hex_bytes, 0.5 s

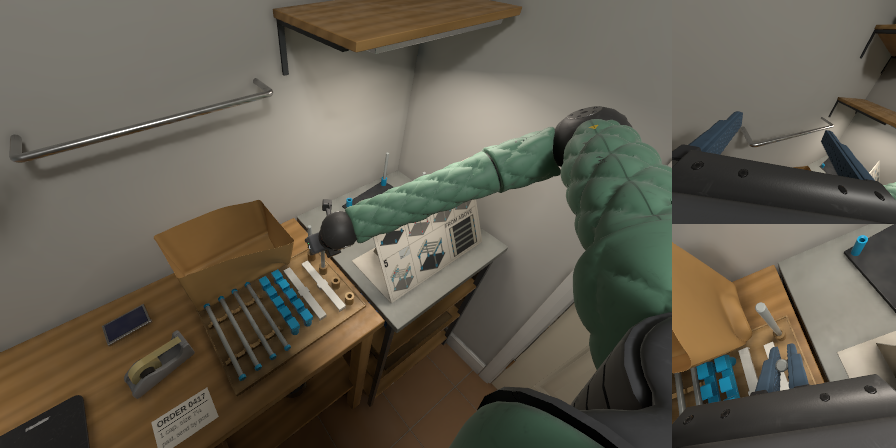R -41 686 596, -25 83 50, 90 0 44, 11. L -514 131 315, 3 7 100, 100 -6 -3, 110. Base. Head -22 45. Camera 810, 0 71 71, 100 0 0

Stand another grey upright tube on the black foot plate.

93D8176617BB7FD85AFFF8028047FC800800800000800800800800800
